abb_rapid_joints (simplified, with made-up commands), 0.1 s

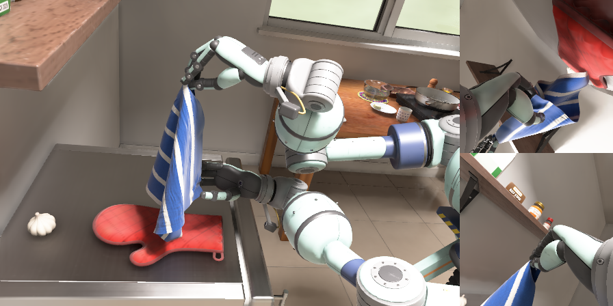R joints 72 12 -38 101 -22 -98 41, 678 -172 392, 69 -35 -64, 57 -29 77, 0, tips 15 40 125, 22 50 126, 5 48 125, -12 47 122. L joints 71 -16 -96 65 -28 -84 1, 638 -174 156, 79 58 21, -59 81 1, 25, tips 15 -26 125, 21 -68 125, 4 -65 126, -13 -66 122. Torso joints 354. Camera 708 428 614, -17 -84 -51, -98 11 15
T_ROB_R: MoveAbsJ [71.7,11.7,-37.5,100.7,-21.8,-98.2,41.0], v10, fine, tool0;
T_ROB_R: g_MoveTo 0.0;
T_ROB_R: Set_thumb [15.2,39.6,124.6];
T_ROB_R: Set_index [21.7,50.0,125.6];
T_ROB_R: Set_middle [4.9,48.0,125.2];
T_ROB_R: Set_ring [-12.4,46.5,122.0];
T_ROB_L: MoveAbsJ [71.2,-16.5,-95.7,65.3,-27.6,-83.9,1.1], v10, fine, tool0;
T_ROB_L: g_MoveTo 25.2;
T_ROB_L: Set_thumb [15.0,-26.0,124.6];
T_ROB_L: Set_index [21.1,-67.9,125.2];
T_ROB_L: Set_middle [4.1,-64.7,125.7];
T_ROB_L: Set_ring [-12.8,-65.6,121.8];
Set_torso [353.6];

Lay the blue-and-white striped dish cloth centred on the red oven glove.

T_ROB_R: MoveAbsJ [71.6,11.7,-37.6,100.7,-21.9,-98.2,41.1], v10, fine, tool0;
T_ROB_R: Set_thumb [21.7,82.1,98.5];
T_ROB_R: Set_index [17.5,22.9,111.1];
T_ROB_R: Set_middle [5.0,34.7,117.4];
T_ROB_L: MoveAbsJ [69.4,-16.3,-93.7,65.6,-30.1,-83.4,-0.4], v80, fine, tool0;
T_ROB_L: g_MoveTo 16.5;
T_ROB_L: Set_thumb [15.0,-31.1,124.6];
T_ROB_L: Set_index [21.1,-63.9,125.2];
T_ROB_L: Set_middle [4.1,-58.7,125.7];
T_ROB_L: Set_ring [-12.8,-59.6,121.8];
Set_torso [354.5];
